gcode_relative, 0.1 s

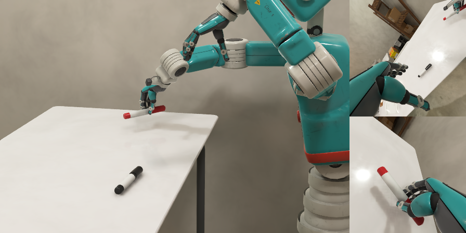R 505 -42 793, 9 13 -99, 80 -60 0, 13, tips 10 20 82, 14 43 83, 3 42 82, -9 40 80, -18 41 72. L 281 307 1017, 0 0 -100, -100 0 0, 63, tips 10 8 81, 14 -69 82, 3 -70 83, -8 -70 80, -19 -69 68. Camera 89 1437 1233, 21 -93 -29, -98 -22 -1

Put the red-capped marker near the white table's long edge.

T1 G91 G1 X-10.9 Y16.0 Z0.2 A-0.1 B-0.1 C4.6 S0.0
